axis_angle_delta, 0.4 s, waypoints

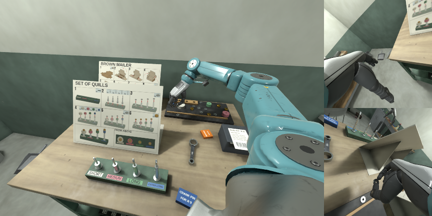R 477 -505 925, 1 0 -100, 34 94 0, 6, tips 18 31 107, 18 61 108, 6 43 67. L 516 236 1000, 0 0 -100, -100 0 0, 96, tips 15 12 123, 21 -106 124, 4 -106 125. Base. Head -46 36. Camera 156 -63 1311, 56 -58 -59, -72 -70 0

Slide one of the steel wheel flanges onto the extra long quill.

right position: -8.8 5.0 3.1; rotation: 0.00 0.02 1.00 22.6; gripper: 0.0; thumb: 0.0 0.4 -0.3; index: 0.1 -0.6 -0.3; middle: 0.0 0.0 -0.3
left position: 0.0 0.0 0.0; rotation: 0.63 0.59 -0.51 0.1
base: 0.1 0.0 0.0
head: 0.1 0.0
